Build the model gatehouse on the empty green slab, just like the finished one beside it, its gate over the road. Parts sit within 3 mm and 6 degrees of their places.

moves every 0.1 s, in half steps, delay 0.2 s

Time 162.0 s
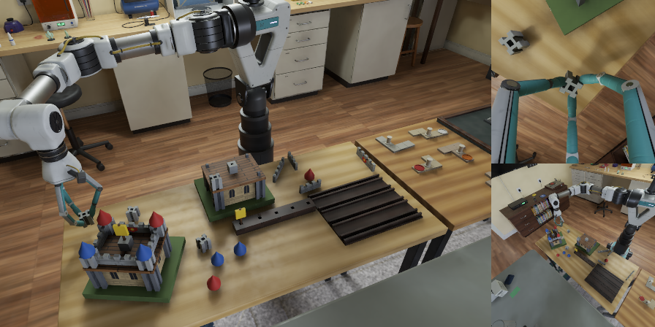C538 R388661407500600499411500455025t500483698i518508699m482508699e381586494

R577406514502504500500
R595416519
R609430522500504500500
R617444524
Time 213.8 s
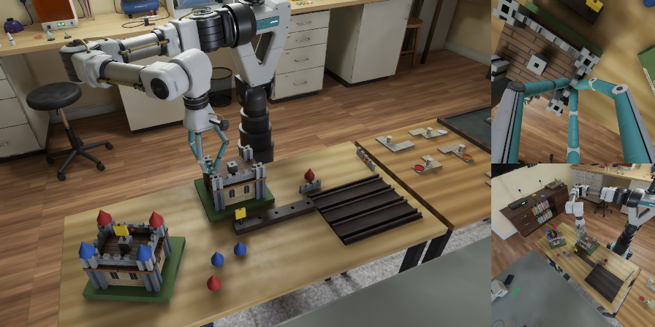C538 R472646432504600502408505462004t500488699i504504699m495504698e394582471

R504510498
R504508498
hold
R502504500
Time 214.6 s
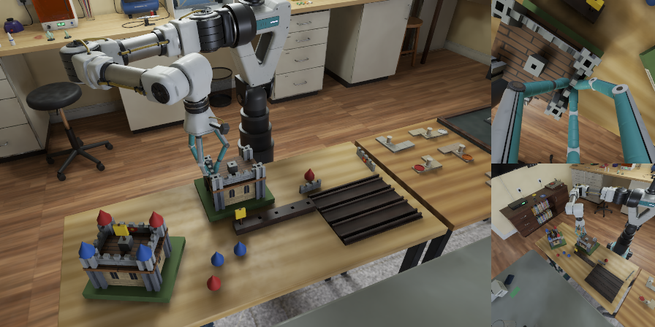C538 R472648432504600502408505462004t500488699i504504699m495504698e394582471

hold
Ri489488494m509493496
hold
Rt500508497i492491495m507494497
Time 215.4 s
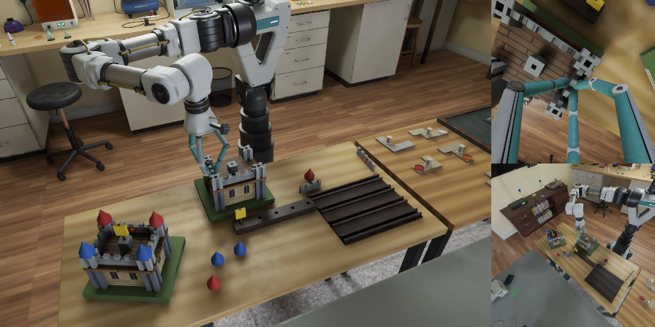C538 R472648432504600502408505462004t500487699i504503699m494504698e394582471

Rt500498500i502501500m498501500
Rt500495500i507503500m494503500
Rt500489500i514507500m489506501
Rt500492500m489505501
Rt500497500
R502500498m497502500
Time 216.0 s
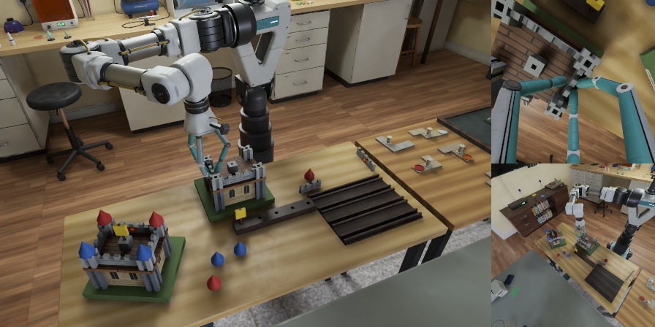C538 R472648432504600502408505462020t500480699i512508699m488508698e394582471

R502486498
R502470498m499501500
R508454500
R518446505
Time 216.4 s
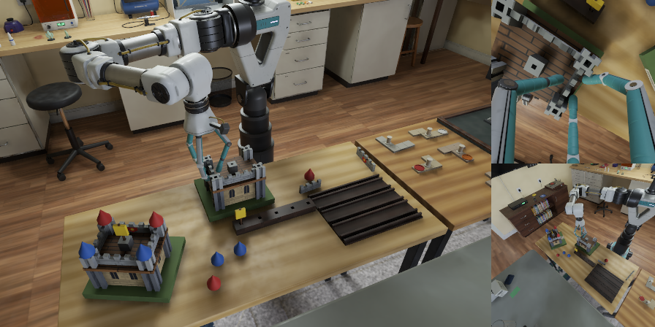C538 R472647432504600502408505462034t500477699i520512699m481512699e394582471

R547458515500502500500
R579478524e526486465
R606494534500504502500e543480448
R620500539e557474439
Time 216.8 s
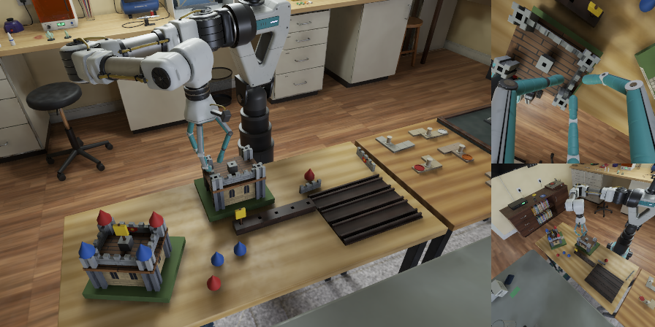C538 R475639433505600502407505463034t500477699i520512699m480512699e396581468

R626502543500504502500
R628502543
R628502543500504500500
R630502543500504500500
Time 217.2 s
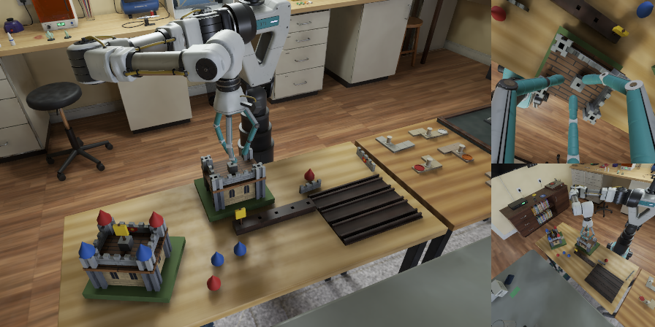C538 R494638439503600502407504464034t500477699i520512699m480512699e408576456

R628502543500504500500e603476443
R630502543500504500500e611476448
R630502543500506500500e613472456
R628502543
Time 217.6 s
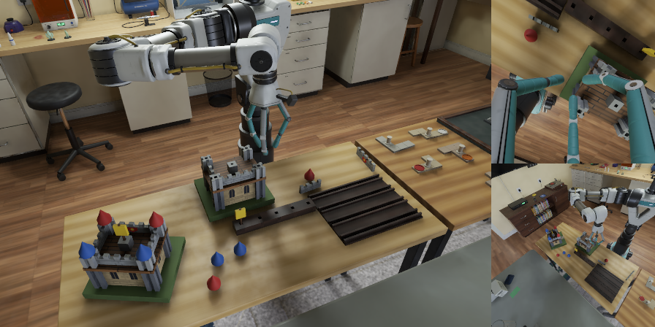C538 R516638447503600501406503466034t500477699i520512699m480512699e428573442

R628502543500504500500
R628504543500504500500
R630504543500506500500
R630504543e628480495
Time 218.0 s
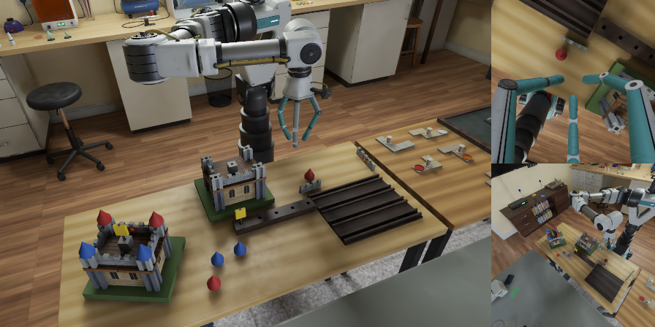C538 R538638454502600501405502469034t500477699i520512699m480512699e451569434

R630504543498504500500
R628506543498504500500
R628514543498504500500
R626524541500504500500
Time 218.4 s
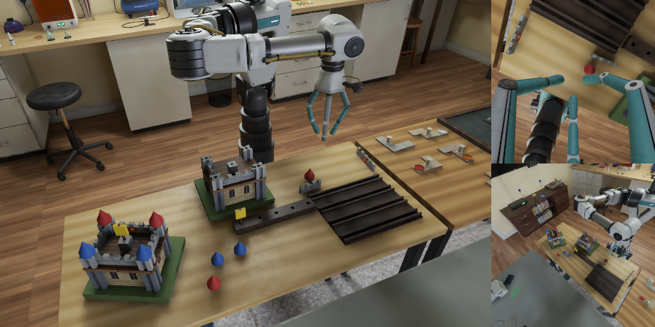C538 R559638462501600501404501472034t500477699i520512699m480512699e476567433

R620540538500504500500
R610554536500504500500
R592568531498504500500
R575578524
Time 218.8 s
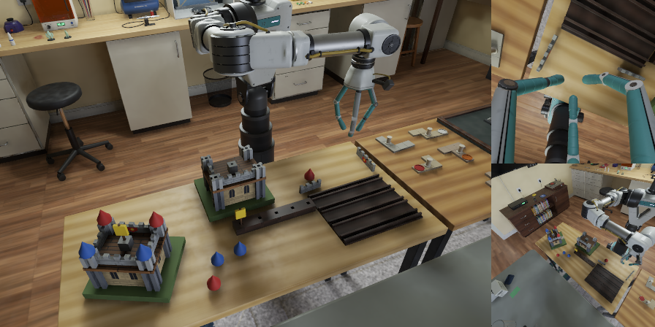C538 R581641469500600501403500474034t500477699i520512699m480512699e499568436

R551582515
R534580510500502498500
R518572505
R510560503
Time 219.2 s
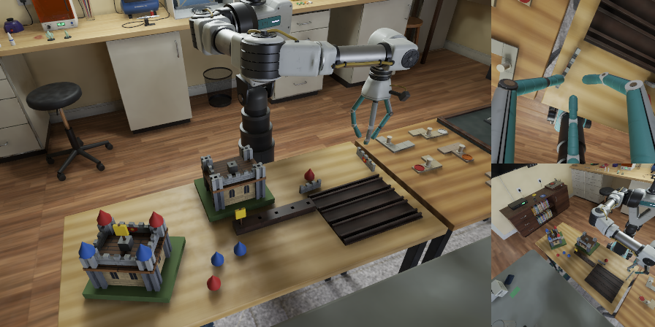C538 R594653474500600500403500476034t500477699i520512699m480512699e513574441

R504538500
R504520498
hold
hold
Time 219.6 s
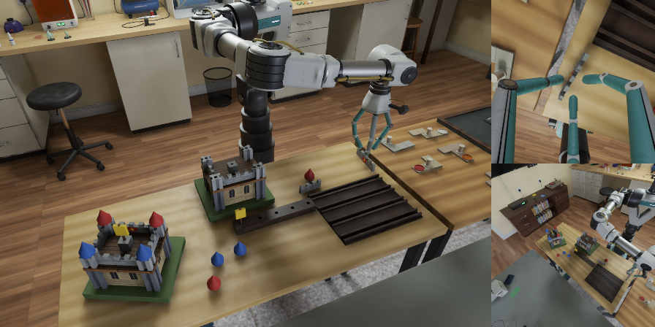C538 R596663475500600500403500477034t500477699i520512699m480512699e515580441

hold
R502516498500500502500t500502500i499498500m501499500e500492500
R500530498i498498500m502498500
R500540500t500506498i492495498m508495498
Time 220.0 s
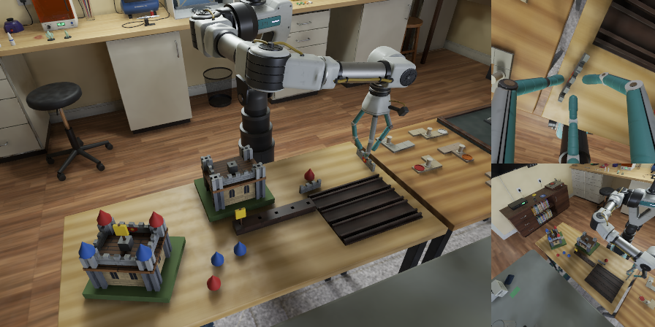C538 R596664474501600500403501477034t500477699i520512699m480512699e515580441

R502542500t500502500i498499500m502499500
R502538500t500503499i497498499m503498499
R504530498t500499501i503501501m497502501
R502520498t500499501i502501501m498501501
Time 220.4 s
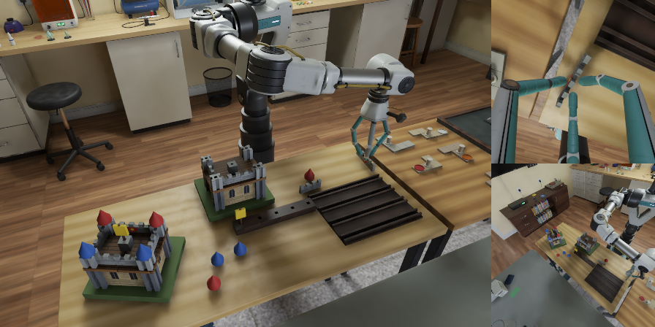C538 R596670474500600500403500477023t500481699i515509698m485509698e516582442

hold
hold
hold
Rt500503500i498499500m502499500
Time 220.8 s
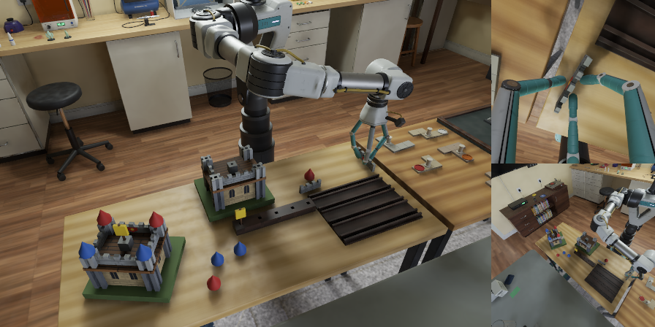C538 R596673474500600500403500477027t500480700i517510699m482510699e516584442

Rt500505500i496498500m504498500
Rt500505500
Rt500505500i496498500m504498500
Rt500505500i496498500m504498500
Rt500505500i496498500m504498500
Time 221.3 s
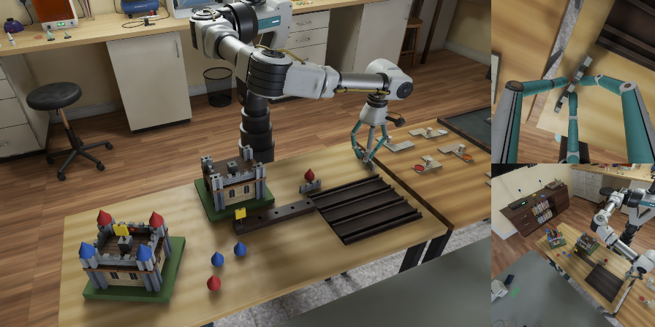C538 R596673474500600500403500477019t500485700i514508699m486508699e516584442

Rt500506500i496498500m504498500
Rt500500499i501500500m504497500
Ri501500500m504497500
Rt500499499m505496499
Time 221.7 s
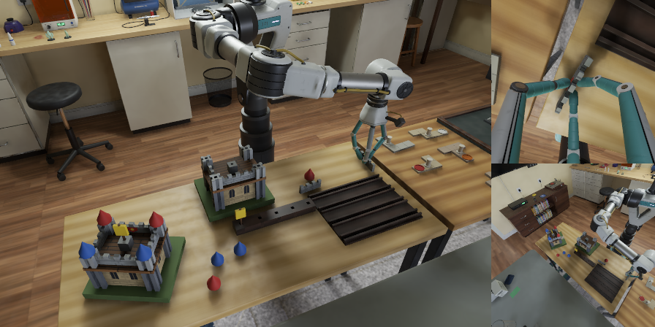C538 R596673474500600500403500477012t500489700i510507700m490507700e516584442

Rt500504499i497498499m502498499
Rt500509498i492495497m506496497
Rt500513496i487492495m510493495
Rt500512496i488491495m511491494
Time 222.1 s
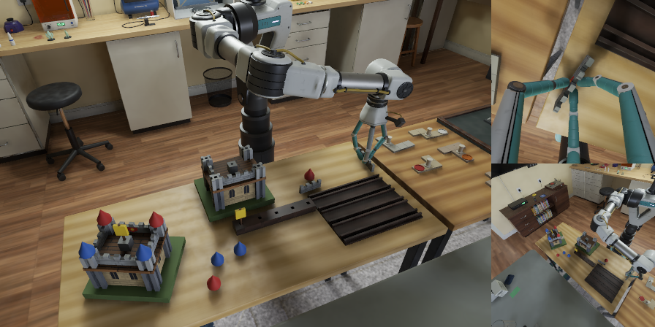C538 R596673474500600500403500477010t500488699i511507699m492506700e516584442

R504500500t500512496i492491496m510490495
R504488500500502500500i494492497m508490496
R504472500500504500500t500511496i494492497
R500452498500508500500
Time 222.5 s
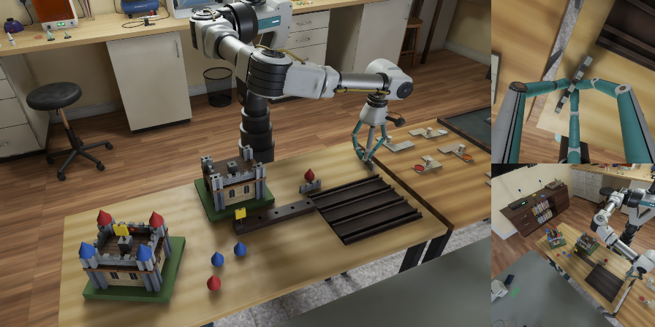C538 R596673474500600500403500477005t500489699i506505698m495506698e516584442

R494436496500512500500i494491497m507489496
R486420493500518500500
R474410493502524500500
R454402490502530500500t500512496i495491497m506489496
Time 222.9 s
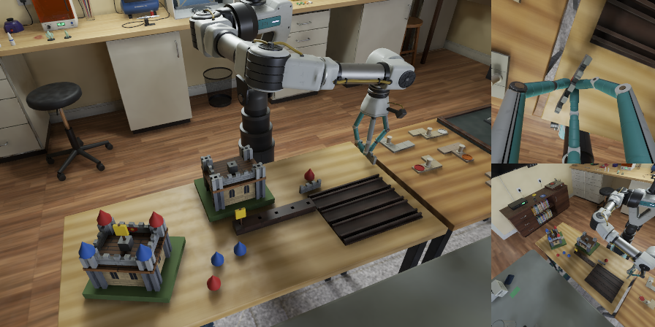C538 R595664474500600500402500482005t500489699i506505698m495505698e515580441

R435402482502534500500
R415412479502538498500
R399424477502542498500e389442476
R387440474502544500500i496492497m505489496
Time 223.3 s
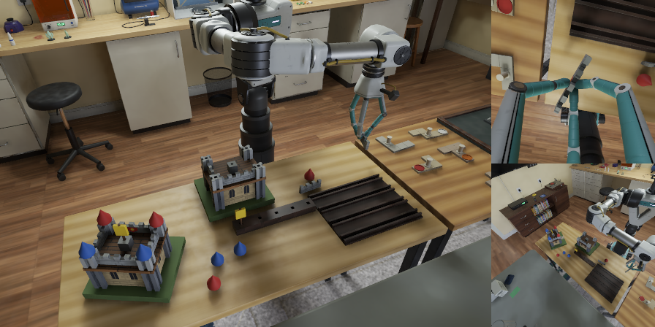C538 R587647472501600500400501500004t500489699i506504698m495504698e506571438

R381454472502546500500
R377468471502548500500
R373476471502548500500
R373484471504548500500t500513495i497491497m504488496
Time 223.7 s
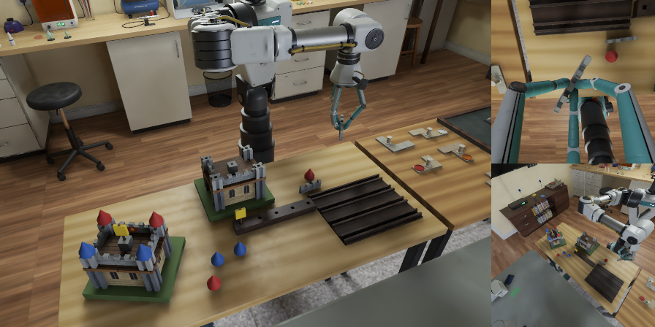C538 R567636468503600501404503526004t500489699i506504698m495504698e486564434

R373490471504548500500
R371498471504548500500t500513496i490494496m511493495e343504524
R371500471504548500500e338506535
R371502471504548500500
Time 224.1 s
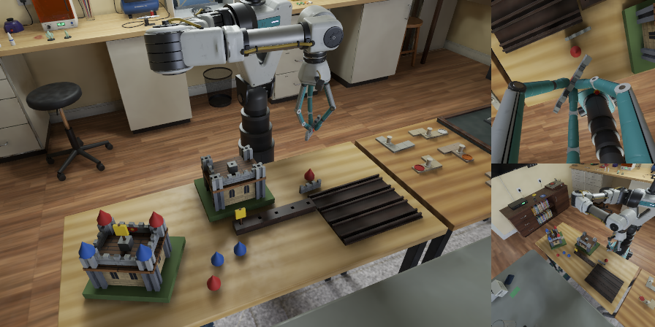C538 R544633463505600501415503553004t500488699i506504698m495504698e461564434

R371502471504546500500t500511496i491492495m510491495
R371504471504544500500
R373502471504542500500
R377502471504540502500
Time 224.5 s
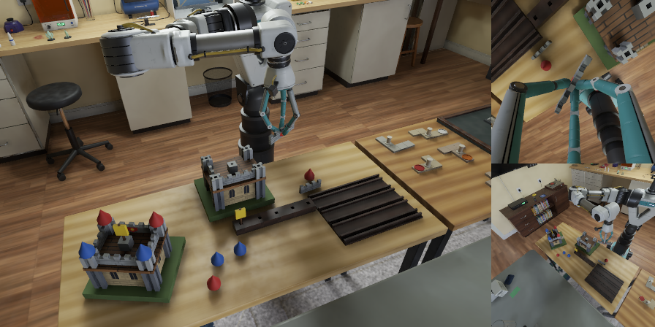C538 R521633458506600502433503575004t500489699i505505698m496505698e435566440

R383502472502536502500
R395502474502530502500
R407502479502526502500
R421506482502520502500m509490495
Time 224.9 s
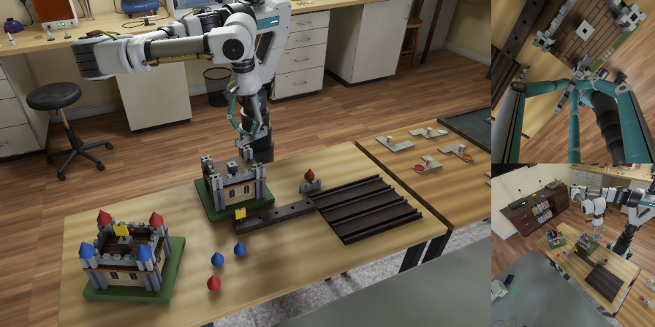C538 R500633453507600502453501588004t500489699i505505698m496505698e412573453

R437510485502516500500
R457520488502510500500
R478526493500506502500
R492522496500504502500
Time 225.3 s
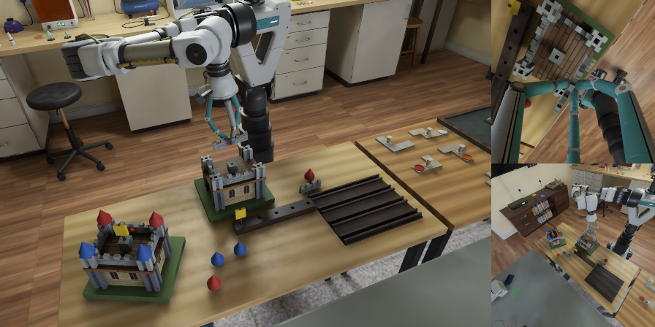C538 R486634450508600503463500593004t500489699i505505698m496505698e399578465

hold
hold
Rt500512496i492491496m509490495
hold
